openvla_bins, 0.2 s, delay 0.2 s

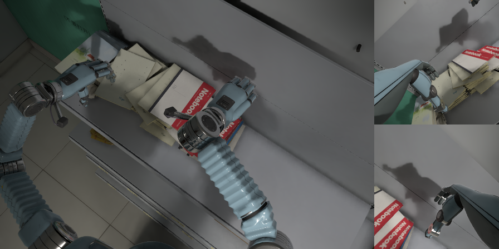R 110 -53 939, 3 34 94, 59 -76 26, 94, tips 16 32 128, 25 143 127, 6 143 127, -11 143 122, -27 145 107. L -276 -108 1066, 5 35 94, -64 74 -23, 94, tips 16 -33 128, 25 -143 127, 6 -143 127, -11 -143 122, -28 -143 107. Camera 1192, 0 -39 -92

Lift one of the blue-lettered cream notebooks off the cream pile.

137 145 130 149 129 109 150 128 130 129 128 121 128 128 121 128 128 121 128 128 121 128 123 129 137 148 147 125 151 128 127 129 128 135 128 128 135 128 128 135 128 128 135 128
